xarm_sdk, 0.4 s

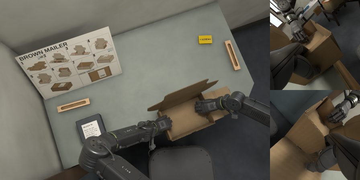R 424 -56 766, 20 7 -98, -24 97 2, 36, tips 13 14 105, 18 62 105, 3 63 105, -10 64 102, -23 65 92. L 347 151 790, 3 -8 -100, -29 95 -9, 8, tips 12 -30 103, 17 -51 104, 3 -52 104, -11 -52 102, -23 -53 91. Base. Camera 295 308 2092, 18 -2 -98, -9 -100 1
right.set_servo_cartesian([424.1, -56.4, 766.5, 178.9, 11.9, -166.3])
right.set_gripper_position(376)
right.move_thumb(13.2, 14.2, 104.9)
right.move_index(17.8, 61.8, 105.0)
right.move_middle(3.3, 63.1, 105.3)
right.move_ring(-10.4, 63.9, 101.7)
right.move_little(-23.0, 65.2, 91.8)
left.set_servo_cartesian([346.8, 150.5, 789.5, -175.0, 0.1, -162.9])
left.set_gripper_position(89)
left.move_thumb(12.2, -30.2, 102.8)
left.move_index(16.6, -51.0, 103.7)
left.move_middle(3.1, -51.5, 103.7)
left.move_ring(-10.6, -52.3, 102.1)
left.move_little(-23.5, -53.1, 91.3)
base.move(0.0, 0.0, 0.0)

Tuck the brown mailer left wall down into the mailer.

right.set_servo_cartesian([423.6, -58.4, 759.1, 179.6, 11.8, -166.2])
right.set_gripper_position(387)
right.move_thumb(13.3, 15.4, 104.8)
right.move_index(18.9, 65.2, 106.1)
right.move_middle(3.4, 62.4, 105.2)
right.move_ring(-10.4, 64.0, 101.7)
right.move_little(-23.5, 65.8, 91.3)
left.set_servo_cartesian([347.9, 150.9, 792.4, -168.1, -0.2, -162.9])
left.set_gripper_position(0)
left.move_thumb(16.3, -56.9, 89.2)
left.move_index(16.6, -37.0, 98.7)
left.move_middle(4.1, -42.6, 100.7)
left.move_ring(-9.8, -47.2, 100.6)
left.move_little(-23.4, -51.8, 91.3)
